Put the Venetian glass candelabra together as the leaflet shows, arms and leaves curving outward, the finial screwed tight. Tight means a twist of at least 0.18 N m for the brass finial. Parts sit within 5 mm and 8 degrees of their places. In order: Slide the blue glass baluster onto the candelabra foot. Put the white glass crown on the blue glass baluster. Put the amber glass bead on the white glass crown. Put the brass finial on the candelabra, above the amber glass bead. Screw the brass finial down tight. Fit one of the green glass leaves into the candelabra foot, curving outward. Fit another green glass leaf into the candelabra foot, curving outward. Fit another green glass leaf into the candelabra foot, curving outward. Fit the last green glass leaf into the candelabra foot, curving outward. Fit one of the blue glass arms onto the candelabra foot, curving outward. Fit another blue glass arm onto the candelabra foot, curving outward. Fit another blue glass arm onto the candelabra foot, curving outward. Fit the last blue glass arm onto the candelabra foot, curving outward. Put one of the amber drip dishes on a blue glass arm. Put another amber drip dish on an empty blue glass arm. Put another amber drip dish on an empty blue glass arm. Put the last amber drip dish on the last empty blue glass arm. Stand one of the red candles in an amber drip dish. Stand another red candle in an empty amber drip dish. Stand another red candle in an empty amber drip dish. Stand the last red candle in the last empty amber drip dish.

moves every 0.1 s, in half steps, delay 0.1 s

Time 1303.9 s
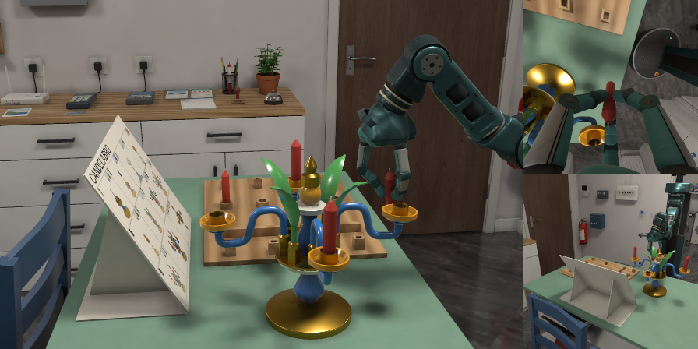C519 R561597506512599500597488480013t500486652i510506652m485509651e622578513

hold
hold
hold
hold
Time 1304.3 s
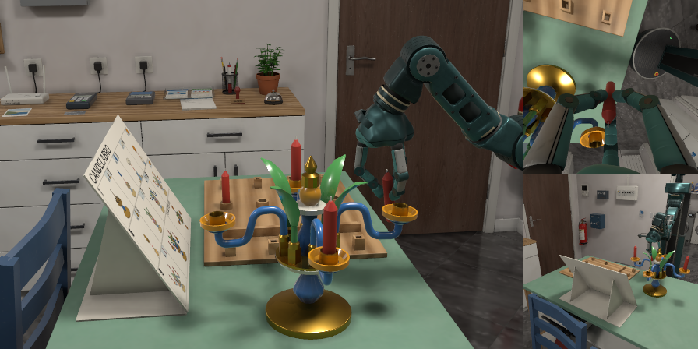C519 R560598507512599500597488479013t500486652i510506652m485509651e622578514

Ri481488487m520487487
hold
hold
hold
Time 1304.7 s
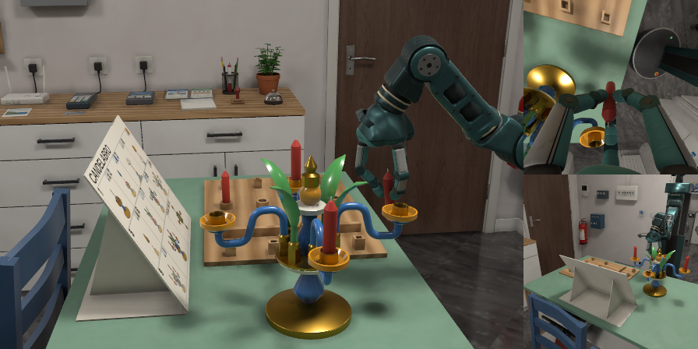C519 R560598507512599500597488479013t500486652i510506652m485509651e622578514

R502478489500502502500 B500500500
R503454479501504504500
R504432462500504508500
R505424450501506512500
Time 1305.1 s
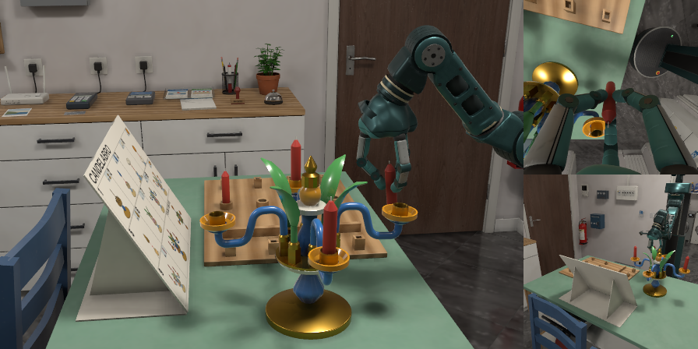C519 R560592504510599500597490477013t500486652i510506652m485509651e621576512

R504422438501506514500
R505428429499506515500
R505452429497502515500
R504478436497500515500
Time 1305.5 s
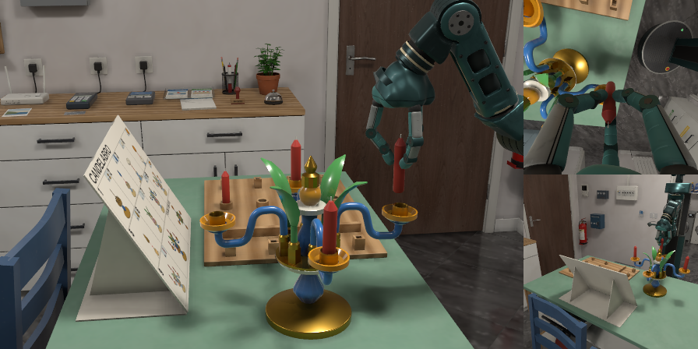C519 R561577491500600499596500474013t500486652i510506652m485509651e619569503

R502502454498498509500
R501512475499498504500
R500512492
R500504498
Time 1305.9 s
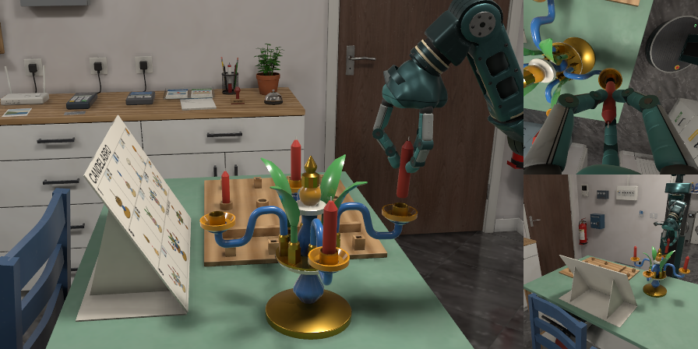C519 R561577483494600498597506475013t500486652i510506652m485509651e621569497

hold
hold
hold
R500508502
R498516502498500498500i481488488m520487487
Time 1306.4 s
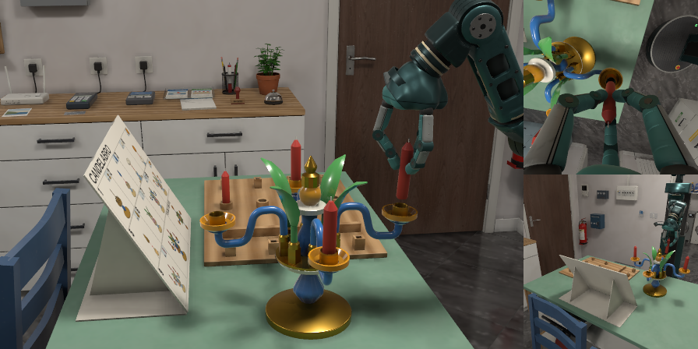C519 R561577483494600498597506475013t500486652i510506652m485509651e622570497

R497520503i481488488m520487487
R498516502i481488488m520487487
R500512500i481488487m520487487
R500512500i481488487m520487487
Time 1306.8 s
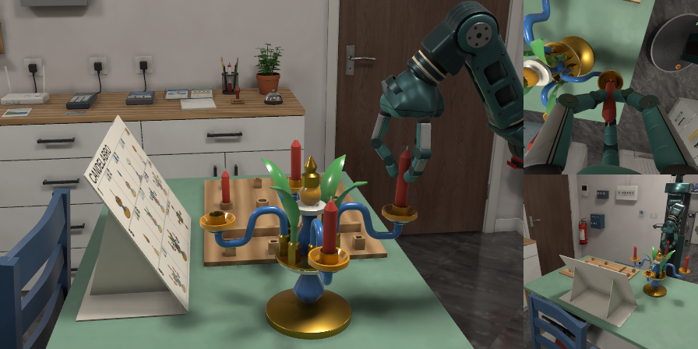C519 R561581483495600497597504475013t500486652i510506652m485509651e622572498

R500516500i481488487m520487487
R500520500i481488487m520487487
R500516500500500502500i481488487m520487487
R500508500501500504500i481488487m520487487
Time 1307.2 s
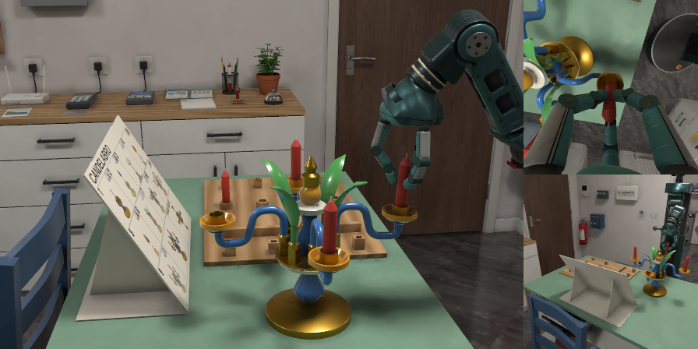C519 R561584483495600497597505475013t500486652i510506652m485509651e624574499

R502504500499500506500i481488487m520487487
R504504501500500508500i481488487m520487487
R506504501500500508500i481488487m520487487
R504502501499500506500i481488487m520487487
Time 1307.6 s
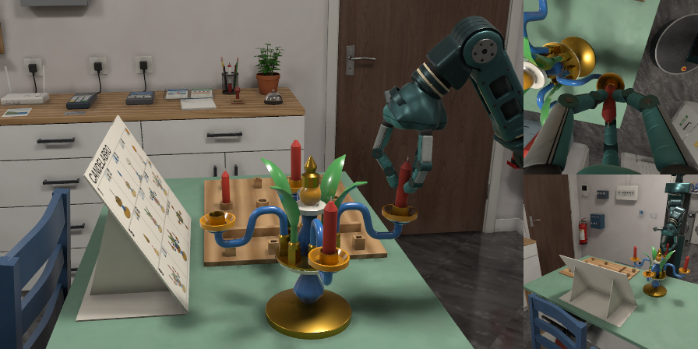C519 R561585483490599497596509475013t500486652i510506652m485509651e626576499

R502504500499500504500i481488487m520487487
R500504500i481488487m520487487
Ri481488487m520487487
Ri481488487m520487487
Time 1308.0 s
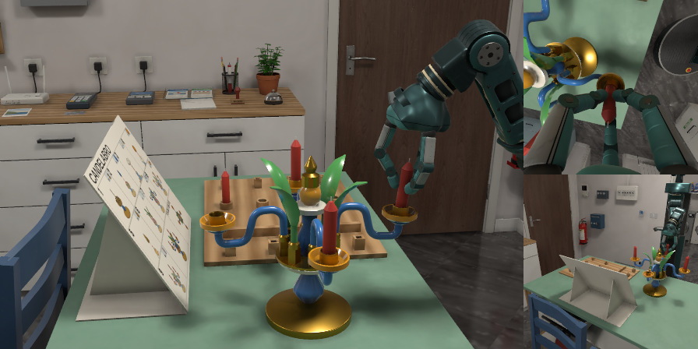C519 R562586483487599497596512475013t500486652i510506652m485509651e627579499

Ri481488487m520487487
Ri481488488m520487487
Rt500513494i486491491m515490491
R500502500500498500500t500504498i495497497m506496497
Rt500499500i501500500m499500500
Rt500499500
R498502500500502500500t500498500i501501500m499501500
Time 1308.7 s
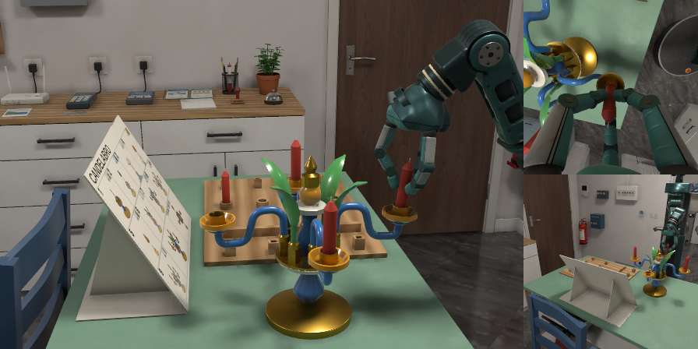C519 R562586483487599497596512475016t500484652i512507652m484509652e627579499

R498502500500500500500t500498500i502501500m498501500
Rt500494500i507504500m495503500
Rt500489500i512507500m490506500
R500496500500502500500m492504500
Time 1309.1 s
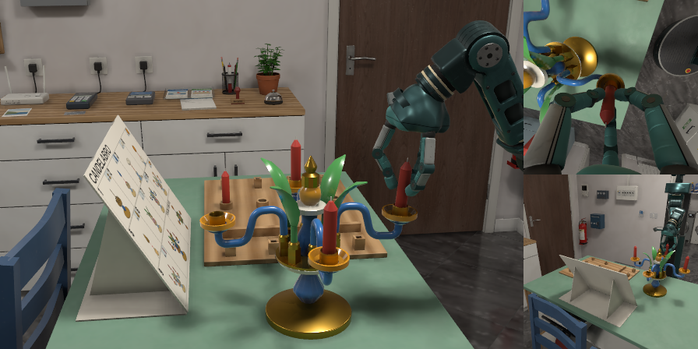C519 R561586483487599497596512475023t500480652i515509652m481511652e627579499

R502478500t500494500m496502500
R502460500
R500444500
R500440498
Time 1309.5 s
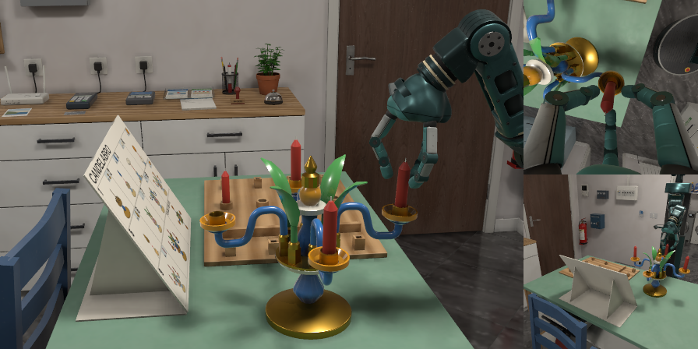C519 R562581483487599497596512475040t500472652i524514652m475515652e626576499

R498434490500500498500
R498432480501502496500
R498438474501502496500
R501452475501502496500
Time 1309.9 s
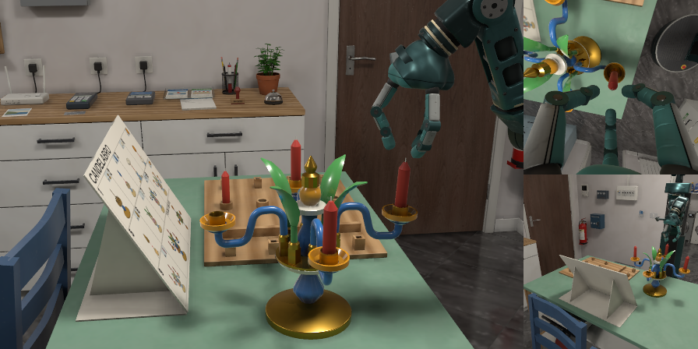C519 R561567481489599497596510474040t500472652i524514652m475514652e621566495

R501474485
hold
R500500500
hold
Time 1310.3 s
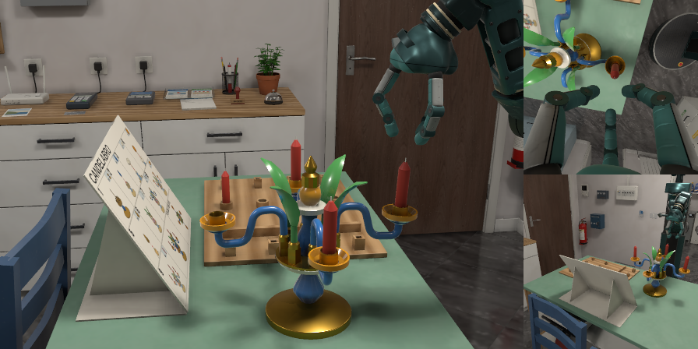C519 R561562478490599498596509473040t500472652i524514652m475514652e619560492

B500500499
B499500491
B497500476
R499500504 B495500458
